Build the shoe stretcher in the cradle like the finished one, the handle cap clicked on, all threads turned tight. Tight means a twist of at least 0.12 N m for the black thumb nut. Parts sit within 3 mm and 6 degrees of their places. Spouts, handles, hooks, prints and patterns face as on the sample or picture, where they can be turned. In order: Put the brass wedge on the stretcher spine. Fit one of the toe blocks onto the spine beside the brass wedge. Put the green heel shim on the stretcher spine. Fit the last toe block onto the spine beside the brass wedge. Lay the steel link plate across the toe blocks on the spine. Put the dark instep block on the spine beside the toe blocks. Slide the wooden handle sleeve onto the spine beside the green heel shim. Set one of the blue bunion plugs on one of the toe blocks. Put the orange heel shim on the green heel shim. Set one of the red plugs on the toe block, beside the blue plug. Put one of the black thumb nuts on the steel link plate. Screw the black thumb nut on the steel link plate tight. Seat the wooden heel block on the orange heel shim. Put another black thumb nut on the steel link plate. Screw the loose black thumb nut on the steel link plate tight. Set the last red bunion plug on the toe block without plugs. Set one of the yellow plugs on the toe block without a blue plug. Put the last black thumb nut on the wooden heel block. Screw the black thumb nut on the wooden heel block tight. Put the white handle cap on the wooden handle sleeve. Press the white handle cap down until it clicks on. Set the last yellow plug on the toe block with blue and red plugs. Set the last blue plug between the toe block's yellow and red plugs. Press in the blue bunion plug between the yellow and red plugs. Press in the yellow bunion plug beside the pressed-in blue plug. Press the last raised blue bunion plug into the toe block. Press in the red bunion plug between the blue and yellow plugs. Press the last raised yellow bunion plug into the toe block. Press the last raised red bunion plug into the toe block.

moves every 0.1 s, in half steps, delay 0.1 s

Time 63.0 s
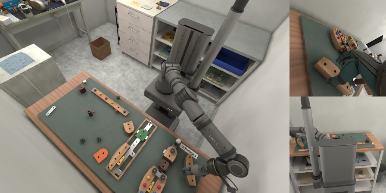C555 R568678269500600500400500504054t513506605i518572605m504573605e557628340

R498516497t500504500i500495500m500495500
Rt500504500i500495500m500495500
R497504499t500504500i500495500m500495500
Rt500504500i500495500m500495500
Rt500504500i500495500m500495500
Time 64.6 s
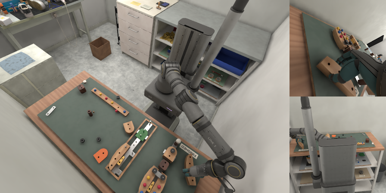C555 R568681268500600500400500503033t513516604i517560605m503562605e558630340

hold
hold
Rt501523494i500486497
hold
Rt499523494
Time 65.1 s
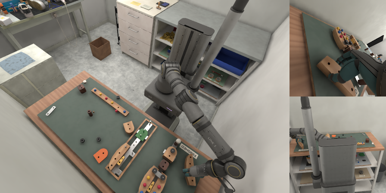C555 R568681268500600500400500503033t514516604i517561605m503562605e558630340

hold
hold
hold
R498496501
R498488501
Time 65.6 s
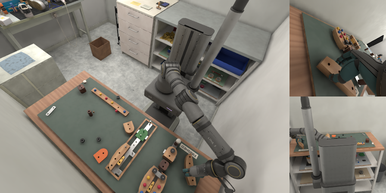C555 R568681268500600500400500503033t512516604i518560605m503562605e558630340

R498472501
R497456502
R492438503500496500500
R486424504500488500500
R471422507500472500500
